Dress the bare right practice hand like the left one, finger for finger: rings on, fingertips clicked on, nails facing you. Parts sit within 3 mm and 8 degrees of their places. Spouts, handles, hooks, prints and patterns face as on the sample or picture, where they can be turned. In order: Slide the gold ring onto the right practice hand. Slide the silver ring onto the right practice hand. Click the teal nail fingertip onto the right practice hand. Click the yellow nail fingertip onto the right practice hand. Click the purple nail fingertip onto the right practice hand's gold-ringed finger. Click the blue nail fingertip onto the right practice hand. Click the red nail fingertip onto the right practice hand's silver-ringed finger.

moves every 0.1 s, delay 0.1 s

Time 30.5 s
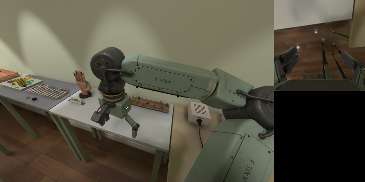C533 R483585313500600500589500455120e569546297

hold
B500502500
B502506502
B503511503
B505517505
B507524506
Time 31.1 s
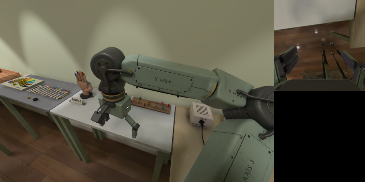C533 R483585313500600500589500455120e570546296

B509529508
B509534509
B510537511
B511541511
B512542512
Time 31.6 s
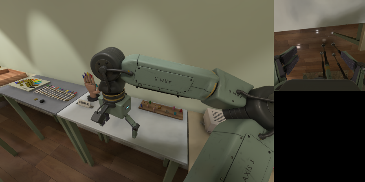C533 R483585313500600500589500455120e571546295

B513544512
B513545512
B512545512
B512544512
B511541512
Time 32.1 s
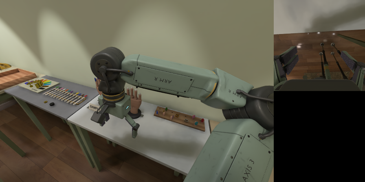C533 R483586313500600500589500455120e572546295

B511540511
B510535510
B509531508
B508527507
B506522506
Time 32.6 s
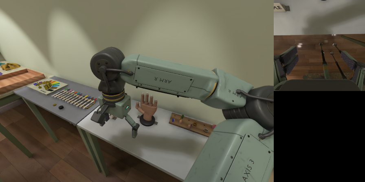C533 R483585313500600500589500455120e571546295

B504516505
B503510503
hold
hold
hold
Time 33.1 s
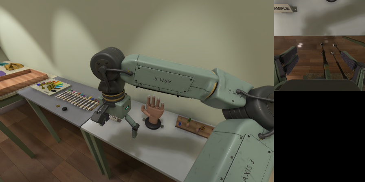C533 R483585313500600500589500455120e569546297

hold
hold
hold
R501500500500500500460
R506500501500501500460
R514501503500501500460
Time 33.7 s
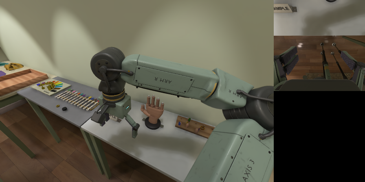C533 R483585313500600500589500455120e569546297

R526501507500503500460
R536502510500504500460
R546502512500505500460
R553503513500505500460e529514462
R556503514500506500460e526503453
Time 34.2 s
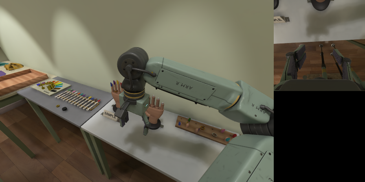C533 R500586318499600500586500449078e579553289

R556503514500506499460e521493448
R555503514500506499500e516499457
R556503514500506499500e512499460
R557503514500506499500e509498463
R555502514501506499500e507501471
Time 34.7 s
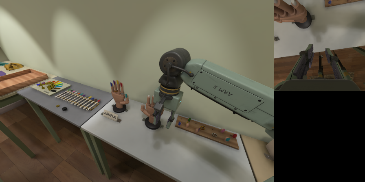C533 R529588325499600499580500440033e590554266

R556503514501506499500e507507477
R556503515500506499500e503498478
R555503514500506499500e500494482
R555502514500506499500e501499488
R556504515501506499500e503506495
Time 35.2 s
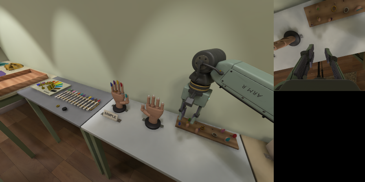C533 R557589332500600500573500432033e592554254

R555505516501505499500e503507499
R551510516501505499500
R548516518500505500500
R542524520500504500500
R535530522500503499500
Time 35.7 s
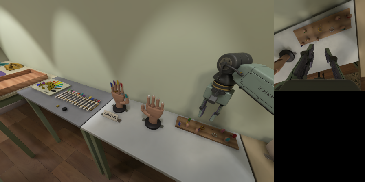C533 R582593339499600500568500426033e594559254

R526534521
R518533519501501499500
R510527515
R504518510
R501509505
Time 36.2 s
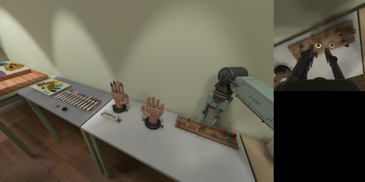C533 R595610349499600500565500424033e595567260

hold
hold
hold
R497504499500500500496
R495509498
R495516497
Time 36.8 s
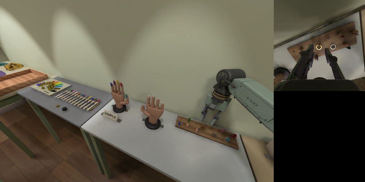C533 R595612350500600500565500424032e595568261

R496521497
R498524498
R499524499
R500519500
R500513500
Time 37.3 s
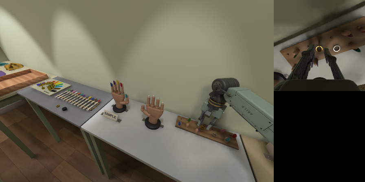C533 R593622348500600500565500424029e596573259

R500507500
hold
hold
R500500500500500500485
hold
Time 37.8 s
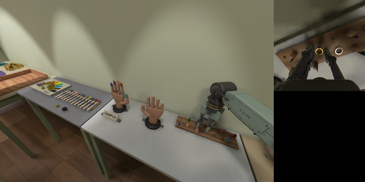C533 R593626348500600500565500424029e597575259

hold
hold
hold
hold
R500500500500500500490
hold
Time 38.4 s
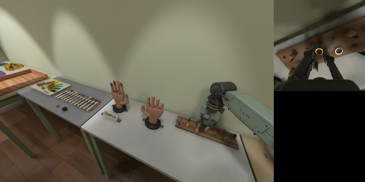C533 R593626348500600500565500424021e597575259

hold
hold
hold
R500493500
R500485500
R499473500
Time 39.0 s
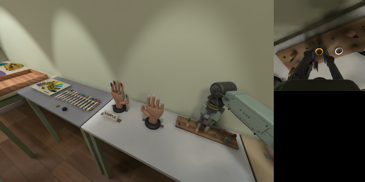C533 R593625348500600500565500424021e597574259

R497464501500502500500
R487458503500508500500
R475458504500514500500
R463463506500520500500
R456466507499525500500
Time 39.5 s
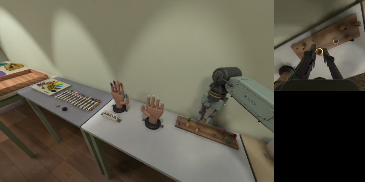C533 R588607349500600501557500418021e594565261

R452469508499528500500
R452469508500528500500
R452469507500528501500
R452469507500528501500
R452469508500528501500
